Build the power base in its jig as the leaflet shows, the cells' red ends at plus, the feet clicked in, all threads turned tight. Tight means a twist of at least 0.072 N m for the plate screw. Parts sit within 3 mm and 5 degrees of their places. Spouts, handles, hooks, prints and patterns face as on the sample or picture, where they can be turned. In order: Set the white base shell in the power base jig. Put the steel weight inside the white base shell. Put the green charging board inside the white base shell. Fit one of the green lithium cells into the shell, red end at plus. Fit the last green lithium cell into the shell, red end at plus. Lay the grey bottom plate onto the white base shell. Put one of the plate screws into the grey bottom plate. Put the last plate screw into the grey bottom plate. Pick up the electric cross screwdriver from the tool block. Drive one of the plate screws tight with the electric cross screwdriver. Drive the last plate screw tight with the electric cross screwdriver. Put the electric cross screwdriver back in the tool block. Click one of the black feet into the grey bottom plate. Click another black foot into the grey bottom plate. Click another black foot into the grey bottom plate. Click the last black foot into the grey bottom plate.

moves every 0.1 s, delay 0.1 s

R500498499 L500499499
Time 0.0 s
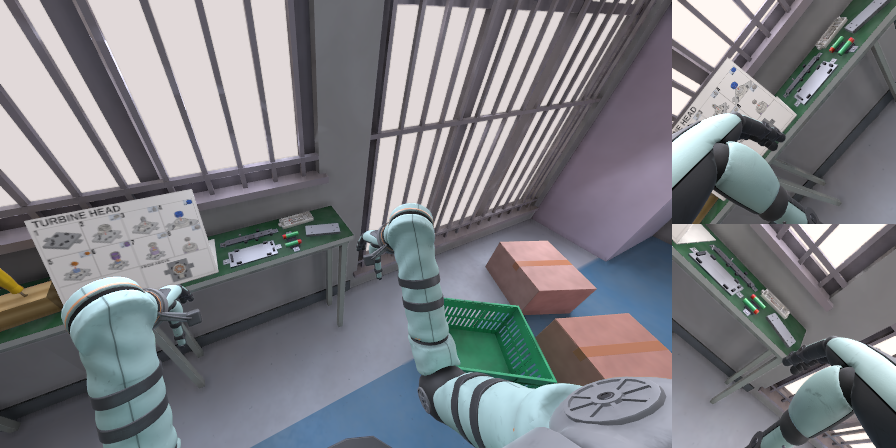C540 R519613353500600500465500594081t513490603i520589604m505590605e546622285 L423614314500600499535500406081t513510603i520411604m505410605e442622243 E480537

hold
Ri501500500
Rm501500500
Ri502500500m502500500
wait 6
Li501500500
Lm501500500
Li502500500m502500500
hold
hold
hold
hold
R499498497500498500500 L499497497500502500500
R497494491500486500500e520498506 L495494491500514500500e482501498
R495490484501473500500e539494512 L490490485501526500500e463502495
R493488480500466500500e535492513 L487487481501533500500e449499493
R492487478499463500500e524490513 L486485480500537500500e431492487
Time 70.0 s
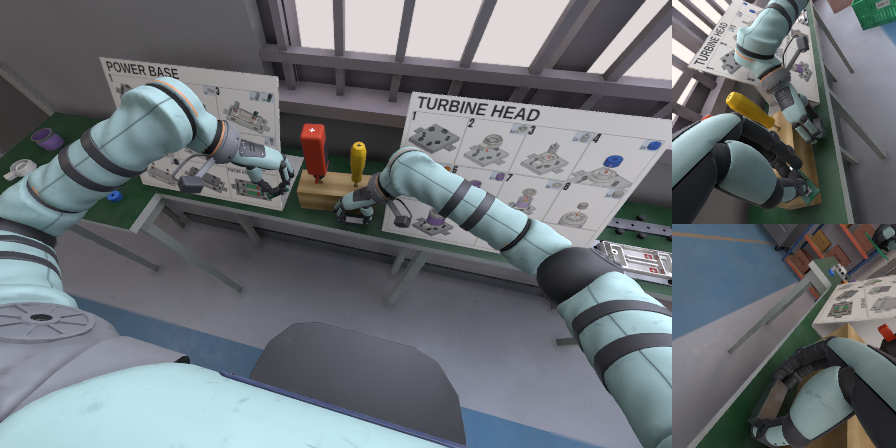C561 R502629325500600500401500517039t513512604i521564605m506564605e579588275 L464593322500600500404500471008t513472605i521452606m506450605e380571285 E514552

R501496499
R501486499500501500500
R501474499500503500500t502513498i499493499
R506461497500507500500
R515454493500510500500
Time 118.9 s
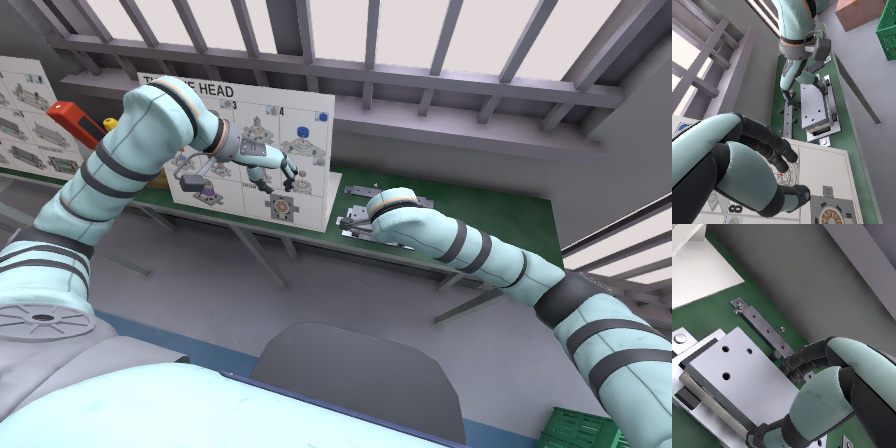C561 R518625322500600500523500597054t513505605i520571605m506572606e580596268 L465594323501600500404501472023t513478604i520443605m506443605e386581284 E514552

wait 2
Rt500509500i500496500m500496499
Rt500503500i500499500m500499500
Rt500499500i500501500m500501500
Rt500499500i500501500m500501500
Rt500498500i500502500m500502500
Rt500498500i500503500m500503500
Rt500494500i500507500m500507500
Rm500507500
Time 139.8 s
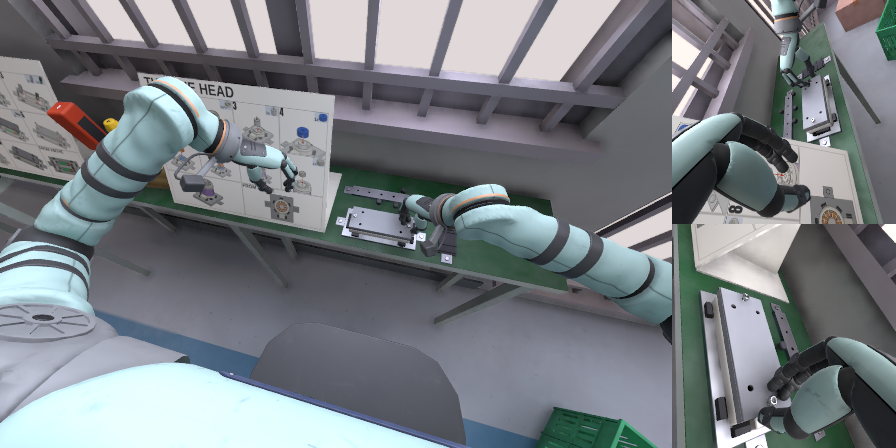C561 R533622318500600500456500590014t513524604i520551605m506552605e608581258 L464594323501600500404501472023t513478604i520443605m506443605e386581284 E514552

hold
Rt500503500
hold
Lt500503501i500495501m500498500
Lt500513502i500485503m500490502
Lt500524501i499475501m499478502
Rt501502500 Lt500528498i498475498m498476501
Lt500521497i498482496m498477498
hold
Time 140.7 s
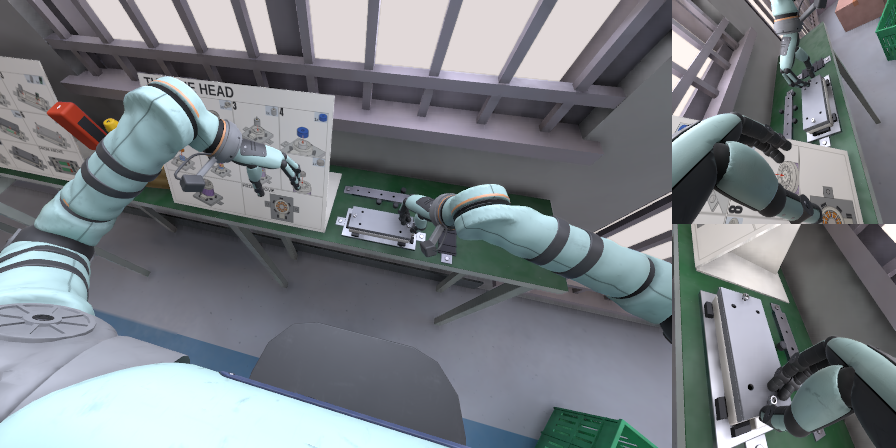C561 R533622318500600500456500590014t513525605i520551605m506552605e608581258 L464594323501600500404501472071t512503605i519417606m504421608e386581285 E514552

Li499496499
Lm500497499
R500497499 L499498499t500498501i500507502m500502500
R500489499500499500500 L491494503500494500500t500492501i500508501m500508500
R501479498500498500500i500502500 L482489507500487500500t500490501m500510500
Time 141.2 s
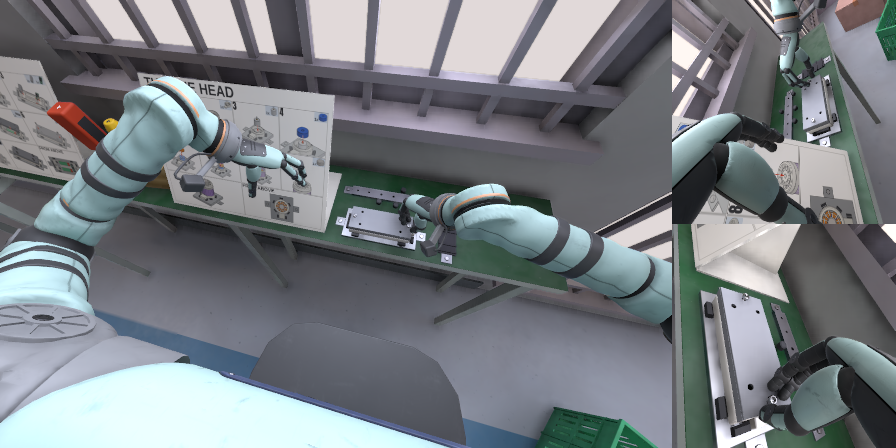C561 R533621318500600500456500590013t513526605i520551605m506552605e608580259 L464593324501600500404501470081t512509604i518414605m504412605e384580284 E514552

R510471493500495499500t499500500m500501500 L471483511500480500500t500496501i500504500m500505500e484485488
R521467487500492499500 L462479515500473501500t500498500i500503500m500504500e480481484
R533470480500490500500 L457476517500469501500t500499500e479476483
R541474476500489501500 L454474518500467500500e480473483
R545476474500489500500 L452474520501466500500t500499499e483473484
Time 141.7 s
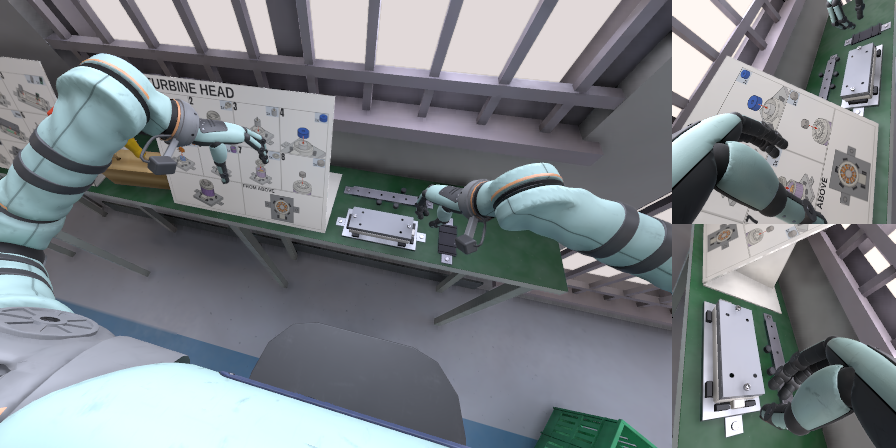C561 R544607312500600500444500583014t513527605i520553605m506553605e621565249 L445584332501600500428500430068t512502605i518421605m504421605e374569275 E514552

R545476475500489500500e525465454 L451475521501465501500t500498500i500503500m500501500e487473487
R540478477499490500500 L450478520500465501500t500490501i500507501m500504500e489474489
R535480479499491500500 L448482521500464501500t500499500i500499500m500499500e492476492
R527485484500493500500 L446486521501464501500i500497500m500499500
R518490489500495500500 L446490521501465501500
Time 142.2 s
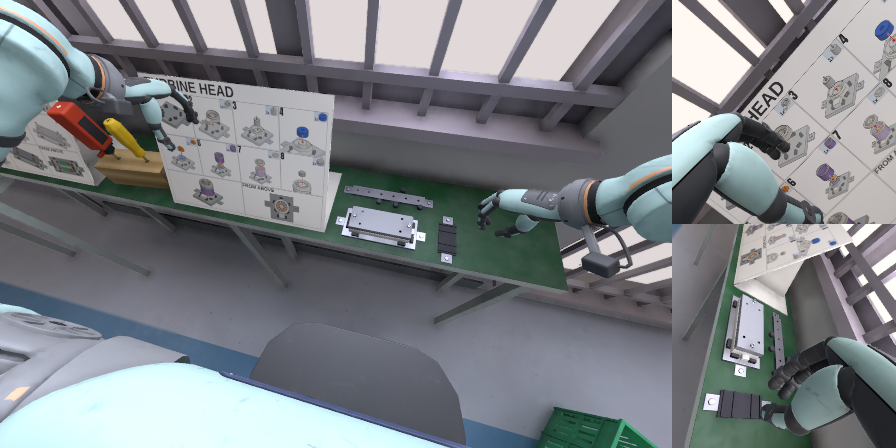C561 R565595300500600501430500571014t513527605i520553605m506553605e630547227 L417572344501600500486500401061t513497605i518424606m504423605e368556268 E514552

R510494494 L445493521500465501500
L445496520500465501500e500482503
L445497520501465501500
L445497520501465501500
L445498519500466501500e506477514
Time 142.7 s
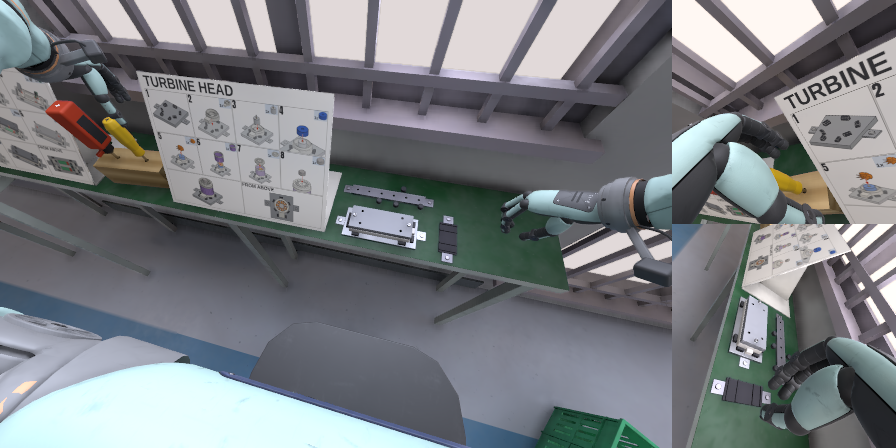C561 R569593298500600501428500569014t513527605i520553605m506553605e630544224 L387570355501600500550500413065t512499605i518421606m504422605e368543269 E514552

L446499517501466502500e508489519
Re500500501 L447499516501467502500e511502525
L448501515501469501500
L452502514500471501500
L458502513500473501500
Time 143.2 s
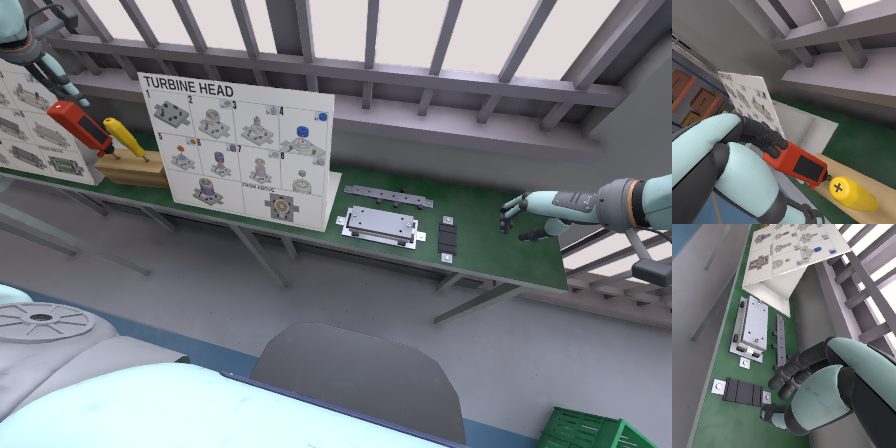C561 R569593298500600500428500569014t513527605i520553605m506553605e630544224 L358570365500600501591500458066t512500605i518421606m504422605e374544283 E514552

L469502509500479502500
L480500505500486502500
L490499501
L497499499500498501500
hold
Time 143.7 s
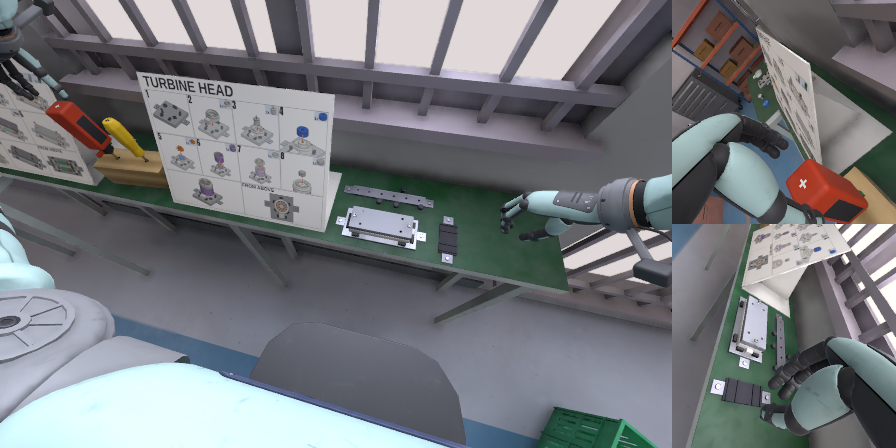C561 R569593298500600500428500569014t513527605i520553605m506553605e630544224 L345571368499600500599501484066t512500605i518421606m504422605e380546292 E514552

hold
hold
hold
L502498499
hold
L501498498
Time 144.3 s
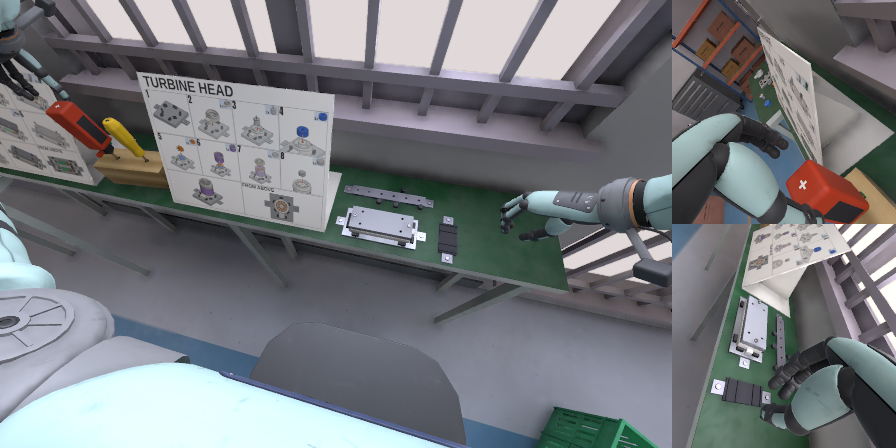C561 R569593298500600500428500569014t513527605i520553605m506553605e630544224 L346571369499600500599501485066t512500605i518421606m504422605e381546293 E514552

hold
hold
hold
L501506496501498501500
L501515494501497501500
L501520496500498500500
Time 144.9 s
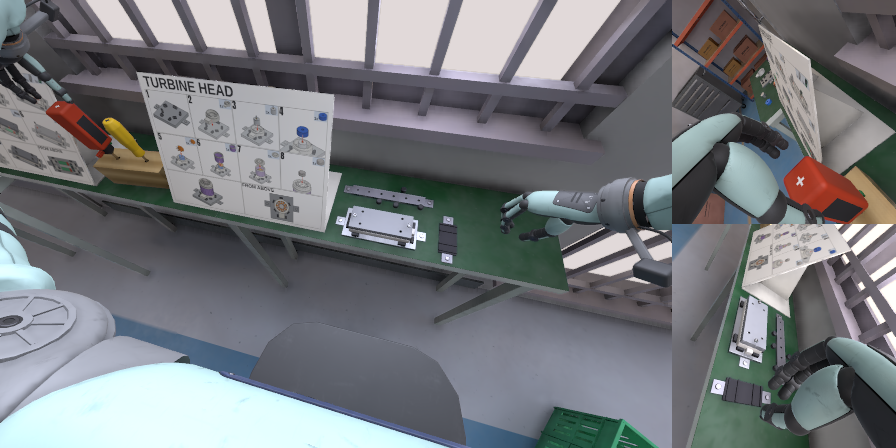C561 R569593298500600500428500569014t513527605i520553605m506553605e630544224 L346575368498600501599502487066t512500605i518421606m504422605e379548291 E514552

L500522498
L500523499
L501523498
L501520498
L501516499
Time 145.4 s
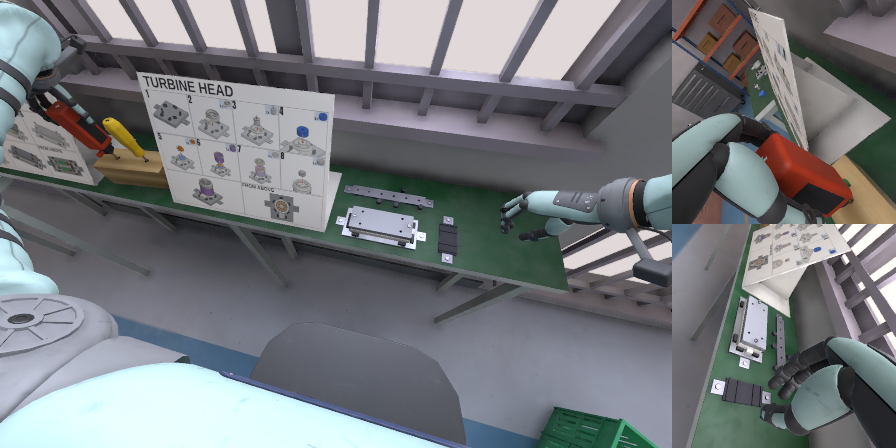C561 R569593298500600500428500569014t513527605i520553605m506553605e630544224 L346588367498600500599502488066t512500605i518421606m504422605e379553289 E514552

L500508499
L500501498
hold
hold
hold
hold
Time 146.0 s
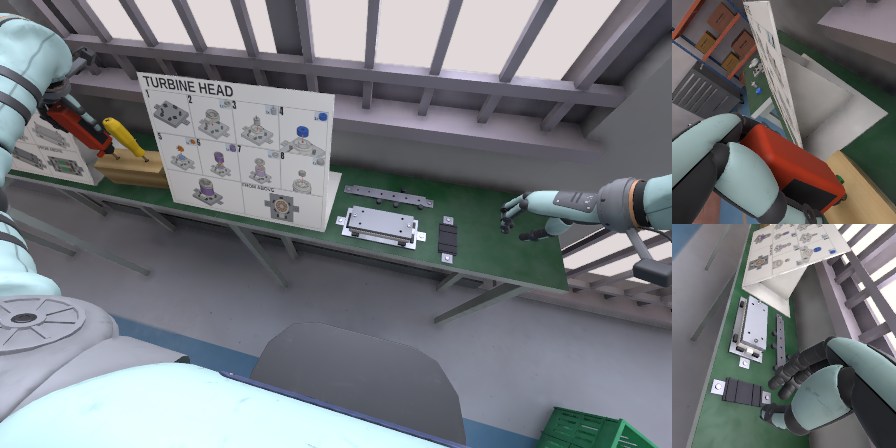C561 R569593298500600500428500569014t513527605i520553605m506553605e630544224 L346591367498600500599502488066t512500605i518421606m504422605e379554289 E514552

Lt500495500i500504500m500505500
hold
Lm500505500
Lt500496500i500504500m500505500
Lt500496500m500505500
Lt500496500i500504500m500505500
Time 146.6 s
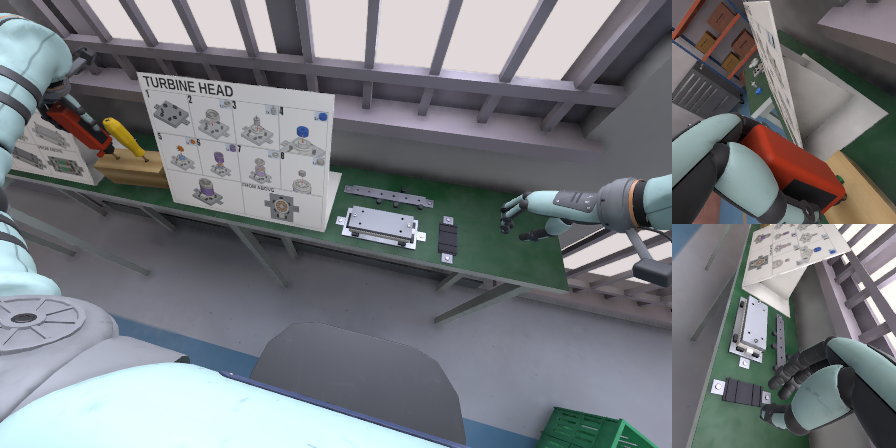C561 R569593298500600500428500569014t513527605i520553605m506553605e630544224 L346591367498600500599502488053t513493605i518427606m504429605e379554289 E514552

Lt500496500i500504500m500505500
Lt500496500i500504500m500505500
Lt500496500i500504500m500505500
Lt500496500i500504500m500505500
Lt500496500i500505500m500503500
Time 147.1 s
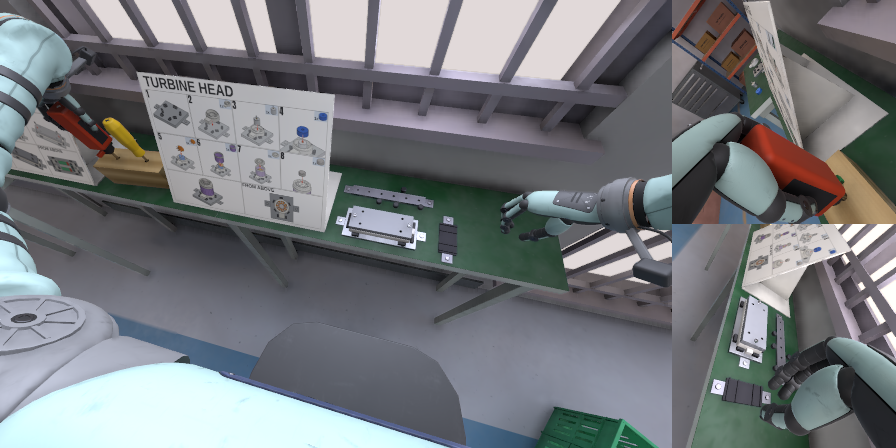C561 R569593298500600500428500569014t513527605i520553605m506553605e630544224 L346591367498600500599502488042t513488605i518433606m504435606e379554289 E514552

Lt500501500i500505500m500500499
Li500506500
Lt500496499i500503499m500503499
Lt501484497i500508498m500506499
Lt502474494i500514496m500509498
Lt502472493i499517496m500510498
Li499518496m500511497
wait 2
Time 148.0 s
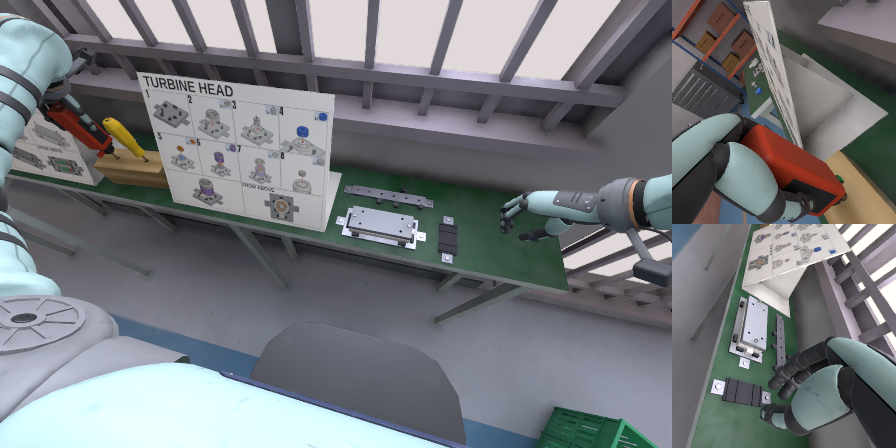C561 R569593298500600500428500569014t513527605i520553605m506553605e630544224 L346591367498600500599502488036t512486604i517438605m503437605e379554289 E514552

hold
L501487499
L501475499
L501464498
L502457497
L503456494500502500500
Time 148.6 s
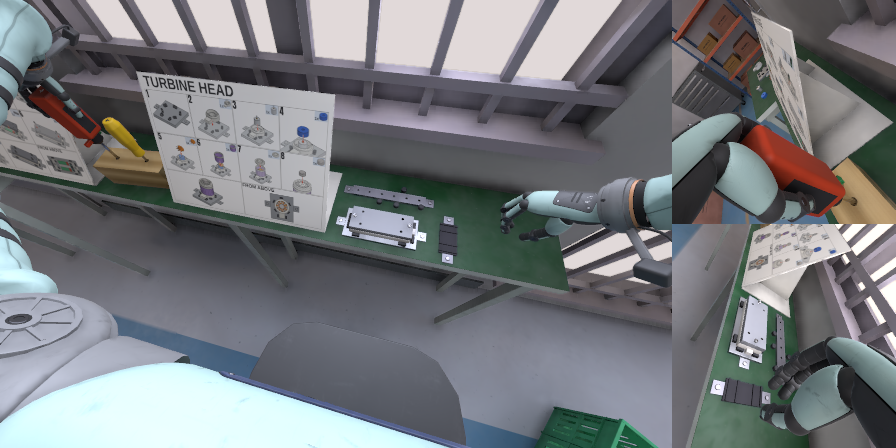C561 R569593298500600500428500569014t513527605i520553605m506553605e631544224 L346578367498600500599502488036t512486604i517438605m503437605e379549290 E514552

L506462489500505500500
L510476480500510500500
L513489472500515499500e475477458
L515495468500517499500
L518496471500516499500e486468458
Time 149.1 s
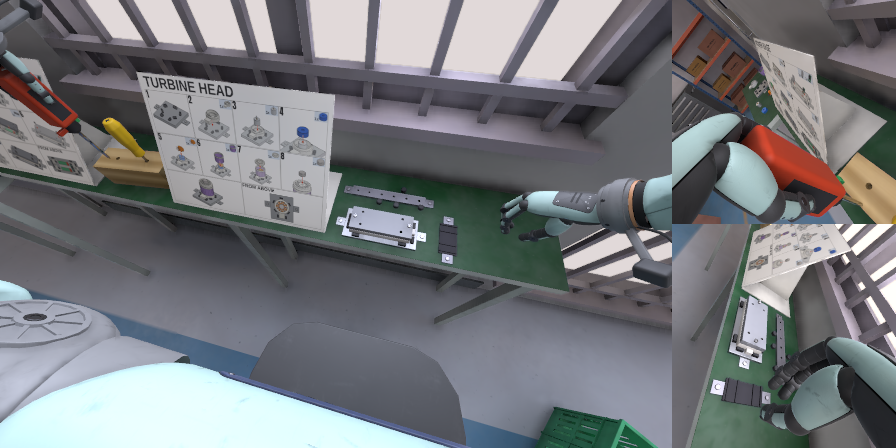C561 R569593298500600500428500569014t513527605i520553605m506553605e631544224 L351568357499600501594502467036t512486604i517438605m503437605e370536274 E514552

L521498478499515499500e491491473
L520499481499515499500e491514481
L516499481499514498500e491525483
L517497481499516499500
L524496483500525499500
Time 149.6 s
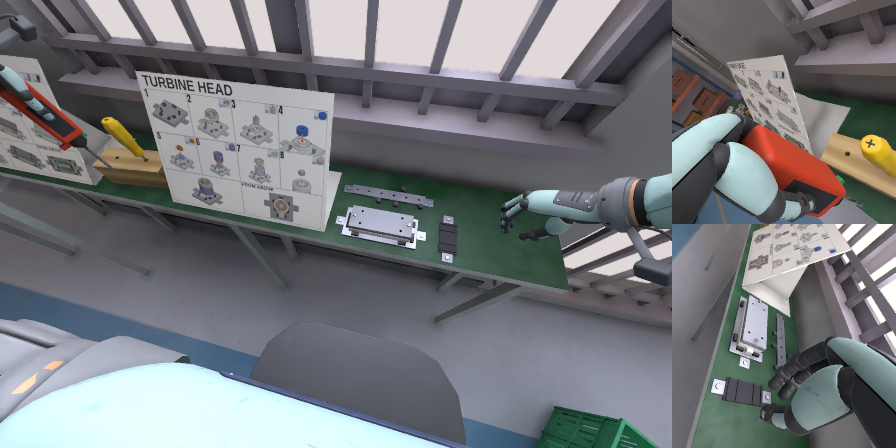C561 R569593298500600500428500569014t513527605i520553605m506553605e630544224 L361567346500600500581500441036t512486604i517438605m503437605e365542261 E514552

L531496486500533500500
L536496493500536500500
L539496499499538500500
L540497502499539499500
L541497502500539499500e505515511
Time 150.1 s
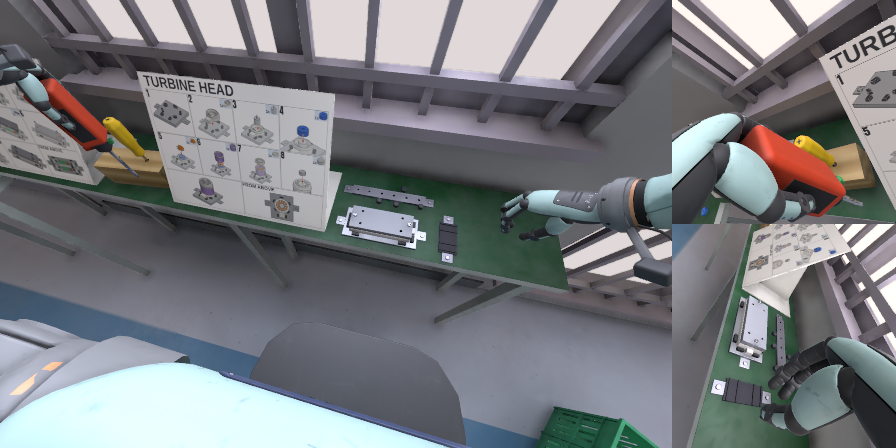C561 R569593298500600500428500569014t513527605i520553605m506553605e630544224 L380566344500600499526500403036t512486604i517438605m503437605e365555259 E514552

L541496499500538499500e506515513
L543497496500538499500
L546498493501539499500
L548497490501539499500
L549497489500539499500e507503518
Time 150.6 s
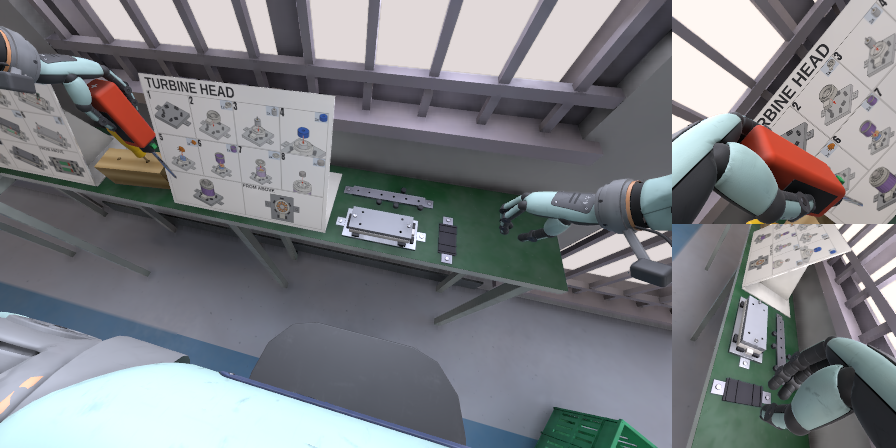C561 R569594298500600500428500569014t513527605i520553605m506553605e631544224 L404567343500600500455500411036t512486604i517438605m503437605e368561266 E514552

L549497488500539499500e508503521
L549498487500539499500e510502524
L548498487500538499500
L549497487500536498500
L551498486500529498500
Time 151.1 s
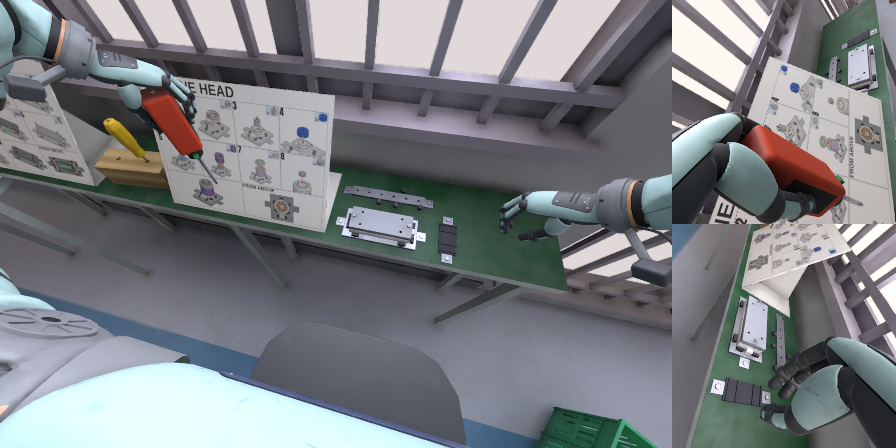C561 R569594298500600500428500569014t513527605i520553605m506553605e630544224 L431566337500600501407500462036t512486604i517438605m503437605e373560279 E514552

L555498485500515499500e518503528
L560499485e520504529
L562499484e523503531
L562499484e528503533
L563498484e534502535
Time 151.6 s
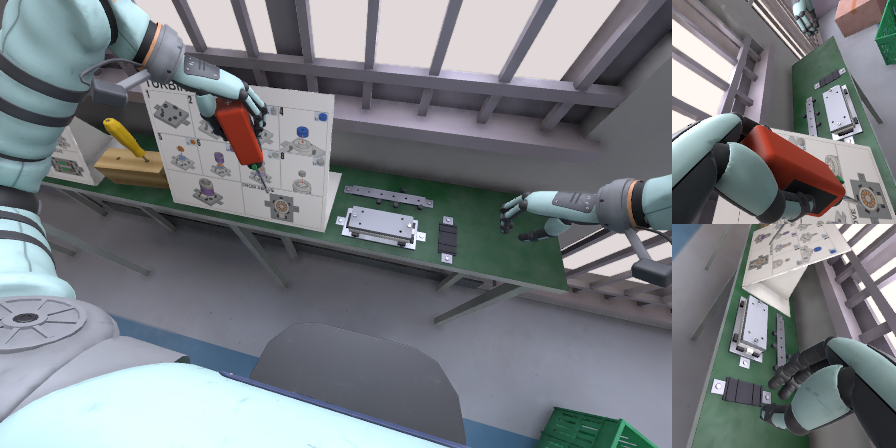C561 R569593298500600500428500569014t513527605i520553605m506553605e630544224 L462567329500600501403500475036t512486604i517438605m503437605e385560295 E514552

L562499484e539502535
L561501485e543504533
L559502487e547504530
L557503489e549505526
L556504489
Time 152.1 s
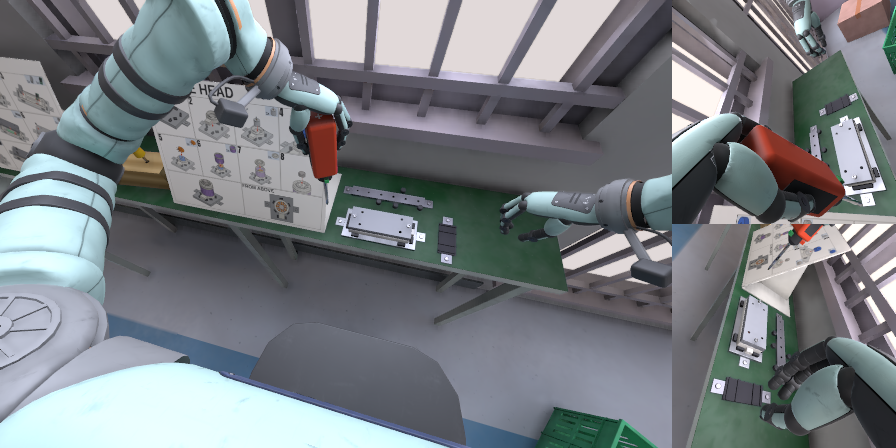C561 R569594298500600500428500569014t513527605i520553605m506553605e630544224 L495569323500600501403500475036t512486604i517438605m503437605e408561312 E514552

L556505490500500498500
L556505490
L556505490e554507508
L552506491
L542510492
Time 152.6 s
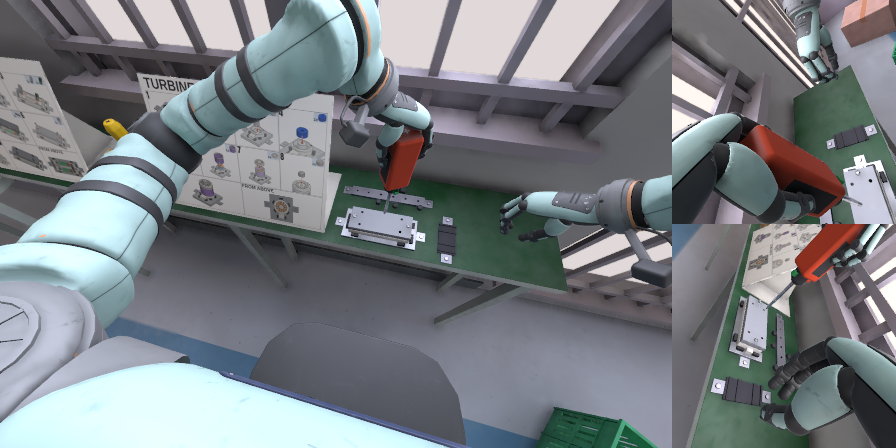C561 R569594298500600500428500569014t513527605i520553605m506553605e630544224 L524573319500600500403501475036t512486604i517438605m503437605e436562319 E514552

L530513493
L516514495
L505513497
L501506498
hold
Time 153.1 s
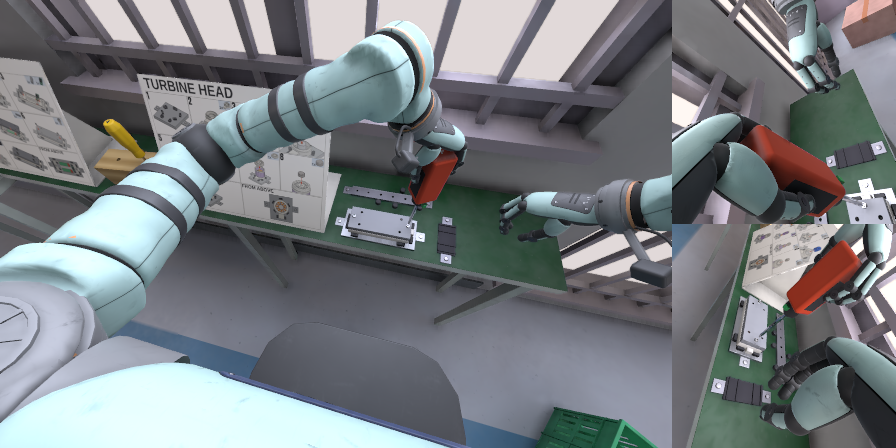C561 R569594298500600500428500569014t513527605i520553605m506553605e630544224 L533580317501600501403501475036t512486604i517438605m503437605e443567318 E514552

hold
L499498499
hold
hold
L497498500
hold
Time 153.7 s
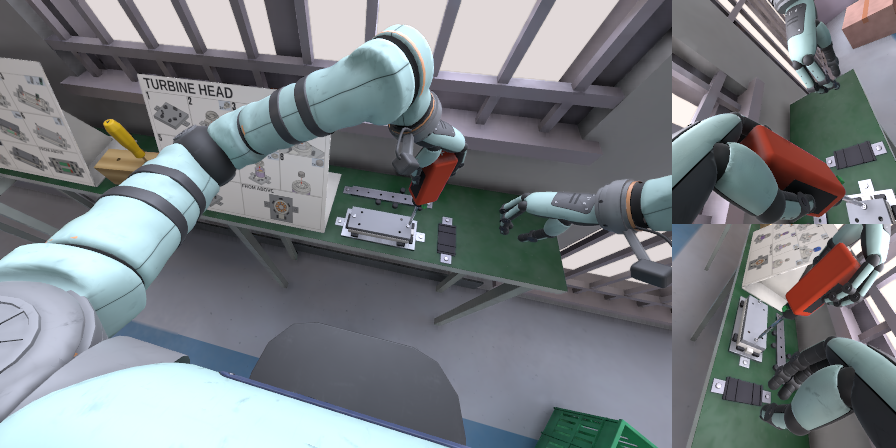C561 R569594298500600500428500569014t513527605i520553605m506553605e630544224 L533581318501600501403502475036t512486604i517438605m503437605e443567318 E514552

L498497499
hold
hold
L499499499
L499500499
L498501499
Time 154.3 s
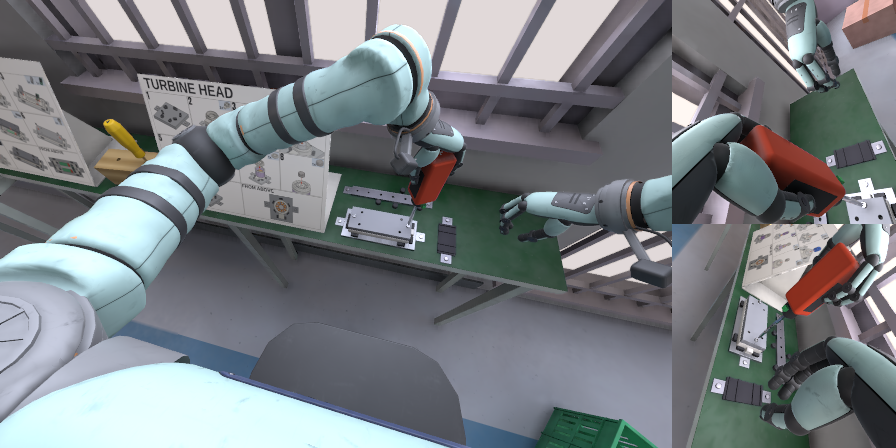C561 R569594298500600500428500569014t513527605i520553605m506553605e630544224 L533581318501600501403502475036t512486604i517438605m503437605e442568318 E514552

L498502499
L499503499
L499503499
L499505499
L499507499
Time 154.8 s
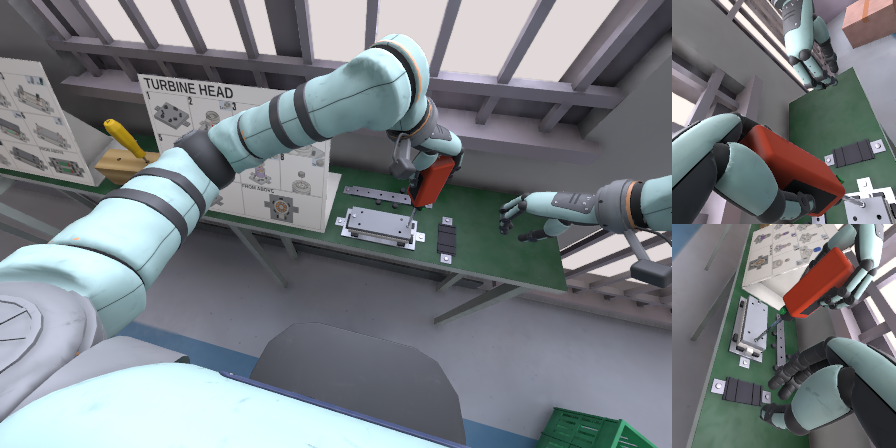C561 R569594298500600501428500569014t513527605i520553605m506553605e630544224 L533583318502600501403502475036t512486604i517438605m503437605e442569317 E514552

hold
hold
hold
hold
L498506500
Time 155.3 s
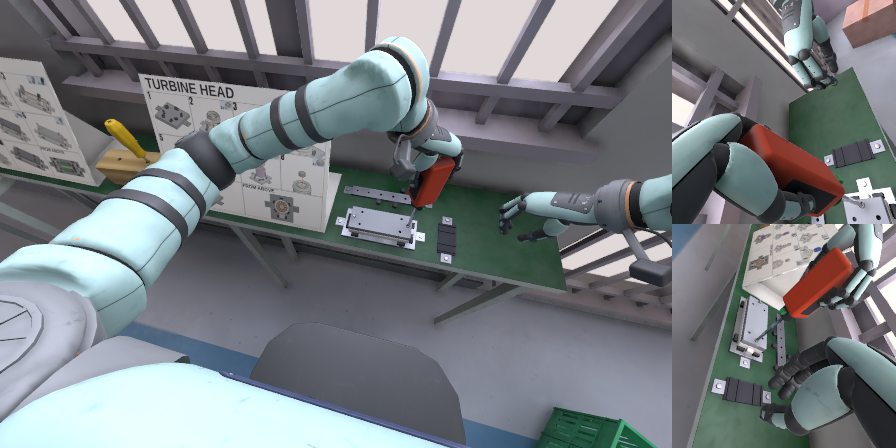C561 R569594298500600500428500569014t513527605i520553605m506553605e630544225 L533583318502600501403502475036t512486604i517438605m503437605e443569318 E514552

hold
hold
hold
hold
hold
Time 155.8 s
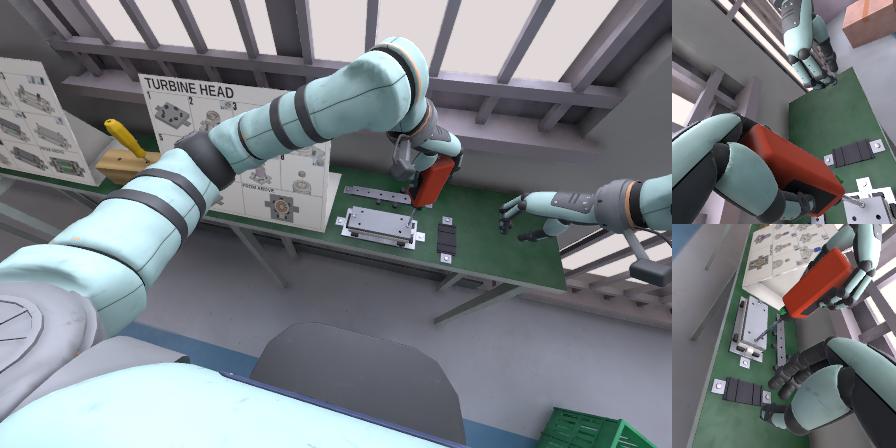C561 R569594298500600501428500569014t513527605i520553605m506553605e630544225 L533583318502600501403502475036t512486604i517438605m503437605e442569318 E514552

hold
hold
hold
hold
hold
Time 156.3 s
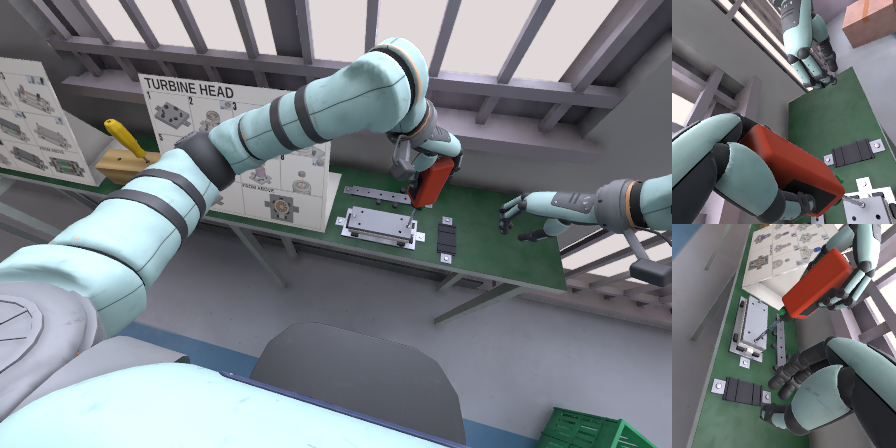C561 R569594298500600501428500569014t513527605i520553605m506553605e630544225 L533583318502600501403502475036t512486604i517438605m503437605e442569318 E514552

hold
hold
hold
hold
hold
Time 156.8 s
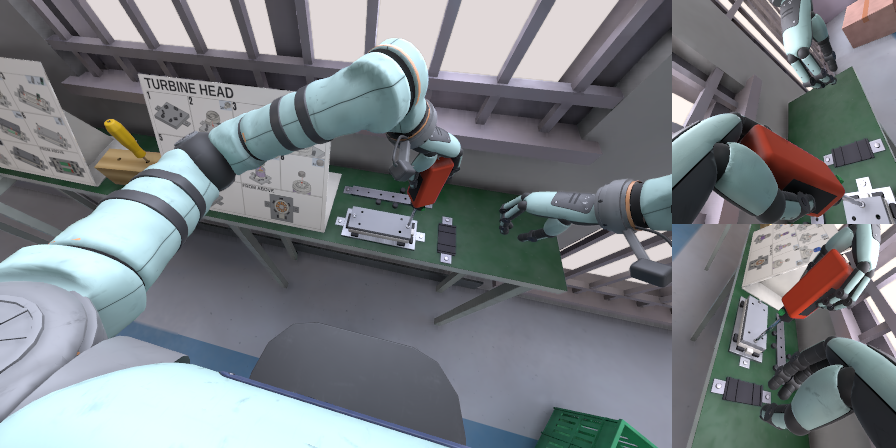C561 R569594298500600501428500569014t513527605i520553605m506553605e630544225 L533584318502600501403502475036t513486604i517438605m503437605e442570317 E514552

hold
hold
hold
Lt500473493i500517496
hold
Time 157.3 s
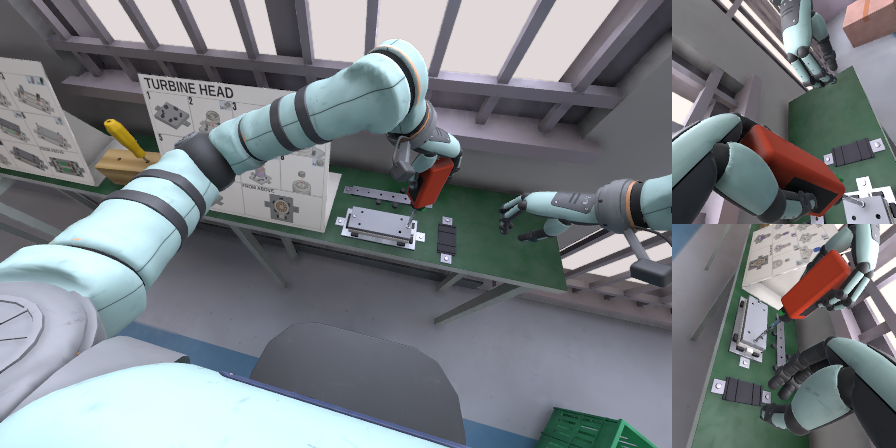C561 R569594298500600501428500569014t513527605i520553605m506553605e630544225 L533584318502600501403502474036t515486604i517438605m503438605e442570317 E514552

Lt497473493
Lt494472492
L499503498
Lt489472492
hold
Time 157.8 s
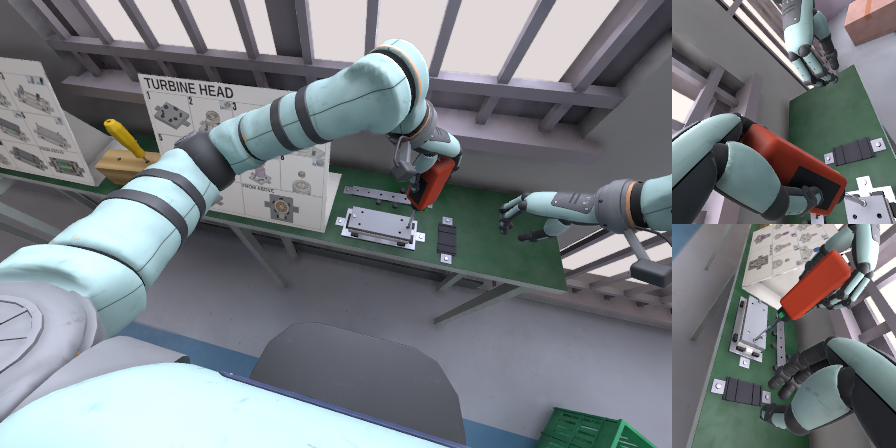C561 R569594298500600501428500569014t513527605i520553605m506553605e630544224 L533584318501600501404501473035t521486604i515437605m503441604e442569317 E514552

Lt486472492
hold
Lt485472492
hold
Lt484472492i502518496
L498503499500503500500
L499503499
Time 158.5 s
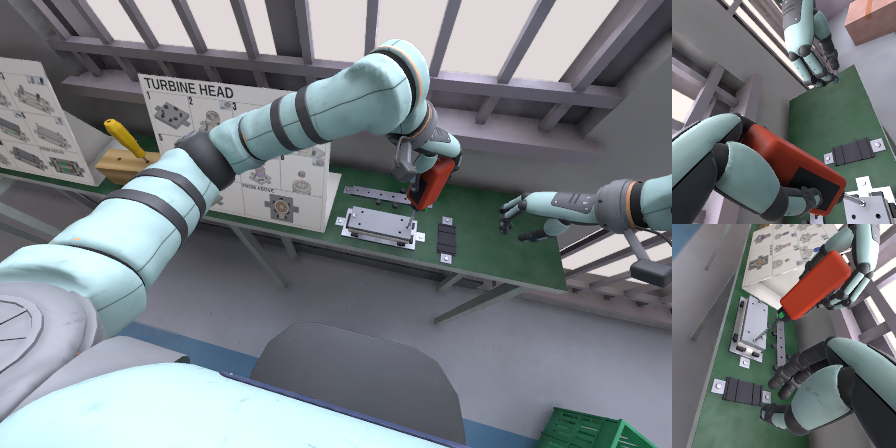C561 R569594298500600501428500569014t513527605i520553605m506553605e630544225 L533584318501600500404502473035t519486604i516437605m503440604e442569317 E514552

hold
hold
L499501499
L499499499500501500500e501505499
L499499499500496500500
